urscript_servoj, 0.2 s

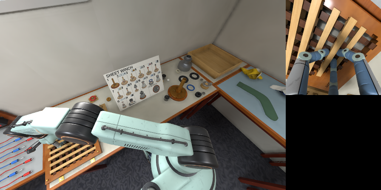R joints -55 63 49 -5 63 58, 364 565 38, -2 2 -100, 100 -1 -2, 21, tips 0 -21 146, 14 9 146, -16 10 146. Torso joints 276. Base. Camera 34 176 693, 48 -27 -83, -48 -88 0
servoj([-0.9592, 1.0950, 0.8633, -0.0951, 1.1034, 1.0086])
rq_move(217)
set_thumb([0.000, -0.021, 0.146])
set_index([0.014, 0.009, 0.146])
set_middle([-0.016, 0.010, 0.146])
set_torso([0.276])
set_base([0.000, 0.000, 0.0000])

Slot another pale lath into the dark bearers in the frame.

servoj([-0.9596, 1.0943, 0.8639, -0.0959, 1.1029, 1.0093])
rq_move(212)
set_thumb([0.000, -0.023, 0.146])
